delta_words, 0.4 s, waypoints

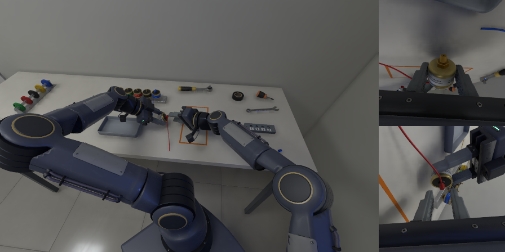R -68 525 505, -77 39 50, -47 -88 -4, 28. L -126 552 522, 66 72 23, -17 -15 97, 44. Camera 1444, 0 76 65, 100 0 0

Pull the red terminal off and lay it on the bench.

R up 1 L up 1 near 2 tipleft 1 close 9
